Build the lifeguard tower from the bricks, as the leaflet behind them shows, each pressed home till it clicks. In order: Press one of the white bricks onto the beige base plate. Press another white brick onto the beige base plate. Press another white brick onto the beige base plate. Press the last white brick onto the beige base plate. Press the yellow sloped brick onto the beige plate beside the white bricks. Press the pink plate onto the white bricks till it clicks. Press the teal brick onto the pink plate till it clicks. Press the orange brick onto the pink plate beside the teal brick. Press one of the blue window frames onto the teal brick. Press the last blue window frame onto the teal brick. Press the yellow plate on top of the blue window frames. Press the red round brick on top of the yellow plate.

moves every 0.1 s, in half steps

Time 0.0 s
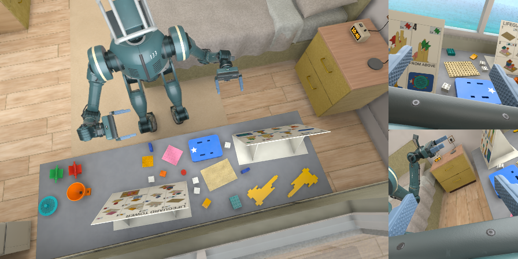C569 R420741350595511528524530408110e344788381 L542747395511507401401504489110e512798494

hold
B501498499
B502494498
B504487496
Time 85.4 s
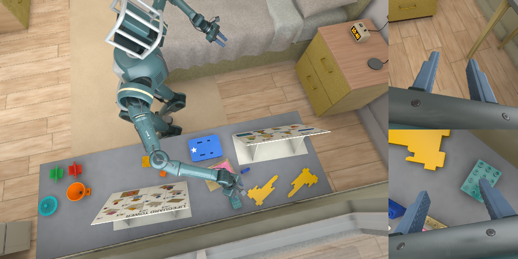C569 R552798272546586477455500411070e455746305 L545773499578557474469500405039e448733566

R499496491497538495500
R498498489497536495500
R499502487494536494500
R498504485492536491500
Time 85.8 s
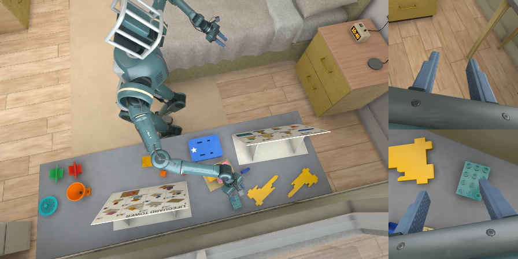C569 R552797270540583462432500427070e457746306 L545773499578557474468500405039e448733566

R498506485491536489500
R497508481489534490500
R496512479486532490500
R495514477485532491500
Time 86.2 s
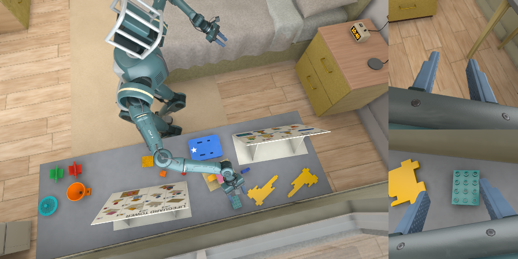C569 R551800265534575444414500449070e459748307 L545773499578557474468500405039e448733566

R494514480486528492500
R497510483487522494500
R497508488490516495500
R497506492493510497500
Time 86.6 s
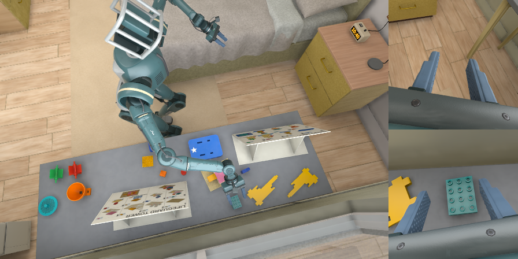C569 R550802262527569433407500463070e462750309 L545773499578557474469500405039e448733566

hold
hold
hold
R497512492500504500500
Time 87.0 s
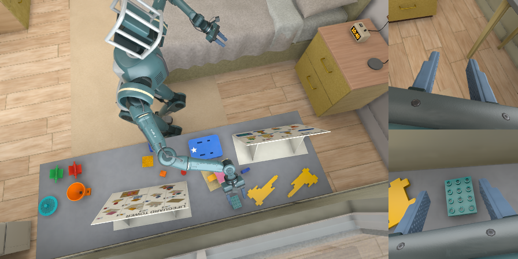C569 R550802262526568432407500464070e463750310 L545773499578557474468500405039e448733566

R498528485500508500500
R499538487500506500500
R500540493500504500500
R498534497
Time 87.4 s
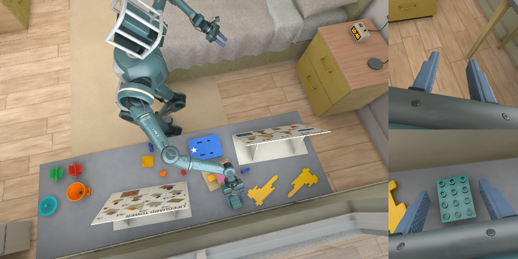C569 R550810259523568431405500468070e466753312 L545773499578557474469500405039e448733566

R500524500
R499512498
hold
hold
hold
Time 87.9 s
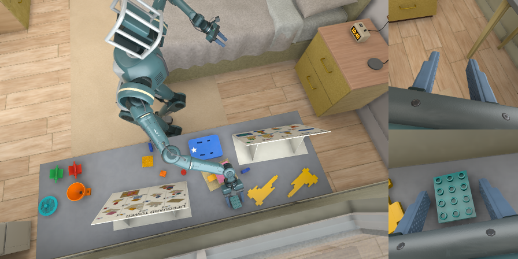C569 R549812259523568431405500468070e466755313 L545773499578557474469500405039e448733566

R500500500500500500464
hold
hold
hold
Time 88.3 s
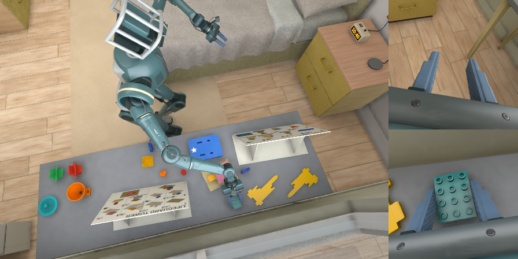C569 R549812259523568431405500468047e466755313 L545773499578557474468500405039e448733566

hold
hold
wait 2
R500490500
R501480502
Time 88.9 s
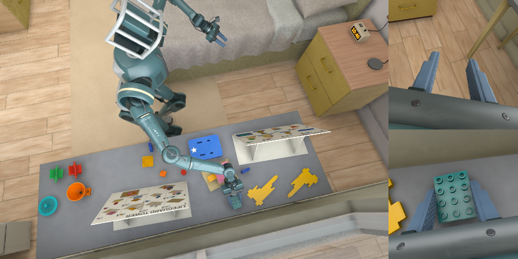C569 R550811259523568431405500468046e466755313 L545773499578557474468500405039e448733566

R499468506
R499462513503500501500
R496466535508500502500
R492474562512500504500e486478485
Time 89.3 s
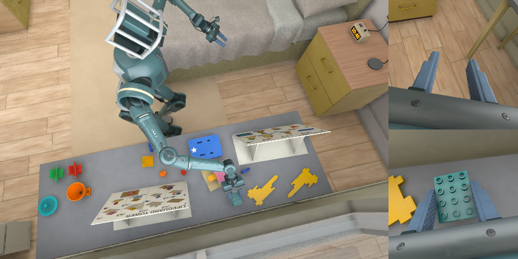C569 R549804265523571433405500468046e464752311 L545773499578557474468500405039e448733566

R490470577510498505500
R485466585508496505500
R482472592506494501500
R476480593502494499500
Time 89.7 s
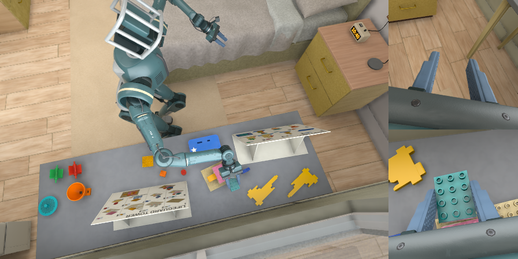C569 R546798284524575438407501464046e460748307 L545773499578557474468500405039e448734566

R474480590494494499500
R476478582491494496500
R481492567491494496500
R486508549491494496500
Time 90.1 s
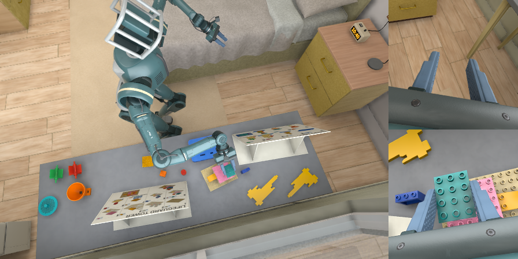C569 R541795300529570434408500460046e457748306 L545773499578557474468500405039e448734566

R493520526
R498522508
R500514500
hold
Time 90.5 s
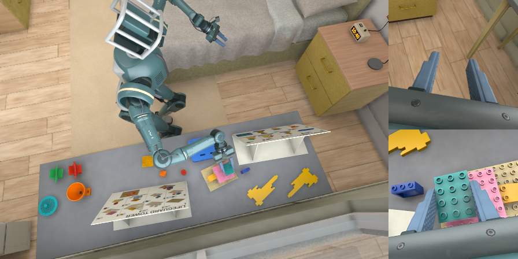C569 R540798302530569434409500459046e457750307 L545773499578557474468500405039e448734566

R500502500
hold
hold
hold
R503506501
